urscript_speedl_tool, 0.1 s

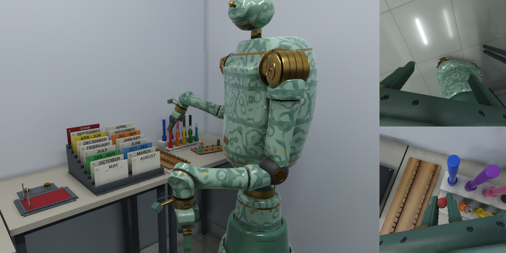R -118 389 1633, -48 86 17, 32 0 95, 17. L -22 547 792, 0 100 0, -18 0 98, 110. Base. Camera 1321, 0 23 97, 100 1 0

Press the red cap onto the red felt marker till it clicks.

speedl(in_tool([0.002, 0.000, -0.010, 0.00, 0.00, 0.00]), a=5) # right
rq_move(255) # right
speedl(in_tool([0.000, 0.000, 0.000, 0.00, 0.00, 0.00]), a=5) # left
rq_move(0) # left
set_base([0.000, 0.000, 0.00])
